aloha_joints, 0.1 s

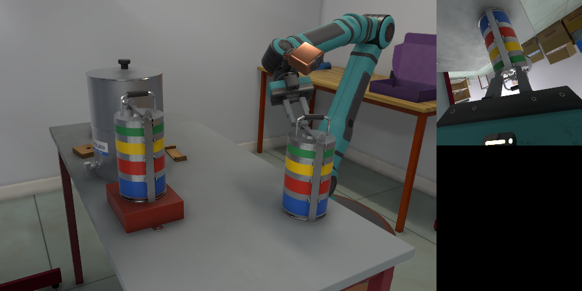R joints -3 -34 135 53 59 -68, 395 168 208, 38 70 -60, -81 57 16, 29. Camera 1166 758 481, -61 -72 -34, -77 64 2
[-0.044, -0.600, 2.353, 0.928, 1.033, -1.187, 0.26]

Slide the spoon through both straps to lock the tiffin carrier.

[-0.044, -0.599, 2.352, 0.928, 1.033, -1.186, 0.51]
